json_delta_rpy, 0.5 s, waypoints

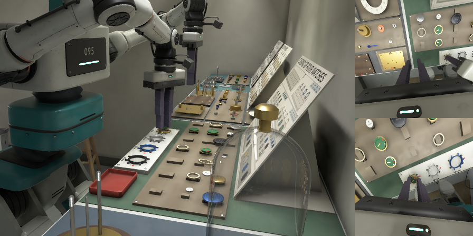R 339 103 34, 0 0 -100, -46 -89 0, 21. L 370 291 143, 0 0 -100, 8 -100 0, 23. Base. Camera 675 -837 332, -29 92 -27, 95 31 4

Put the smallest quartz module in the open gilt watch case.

{"right": {"position": {"x": 0.5, "y": 0.5, "z": -9.2}, "rotation": {"roll": 0.0, "pitch": 0.0, "yaw": -0.5}, "grip": 0.24}, "base": {"forward": 0.1, "left": -0.1, "turn_left": 0.0}}
